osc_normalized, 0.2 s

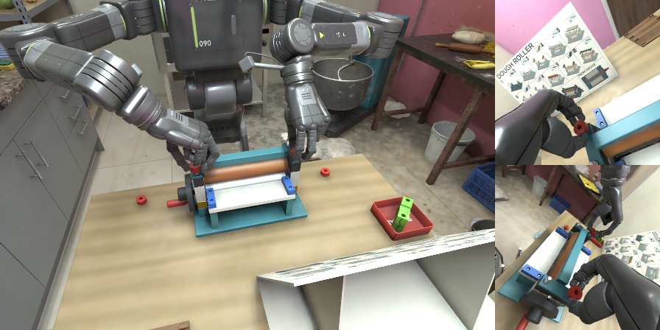R 513 -124 1063, 0 1 -100, 5 100 1, 17, tips 15 31 124, 24 63 125, 6 64 125, -10 43 56, -22 42 51. L 516 98 1062, 0 0 -100, -100 -6 0, 17, tips 15 -31 124, 24 -64 125, 6 -63 125, -10 -43 56, -22 -42 51. Base. Camera 966 -113 1429, -75 17 -64, 23 97 -1

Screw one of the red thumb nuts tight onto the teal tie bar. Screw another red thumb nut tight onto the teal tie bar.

[0.000, 0.000, -0.004, -0.001, 0.006, -0.367, 0.94, 0.000, 0.000, 0.000, 0.000, 0.000, 0.000, 0.000, 0.000, 0.000, 0.000, 0.000, 0.000, 0.000, 0.000, 0.000, 0.004, 0.002, -0.007, 0.000, 0.001, -0.362, 0.95, 0.000, 0.013, 0.000, 0.000, 0.000, 0.000, 0.000, 0.000, 0.000, 0.000, 0.000, 0.000, 0.000, 0.000, 0.000, 0.000, 0.000, 0.000]
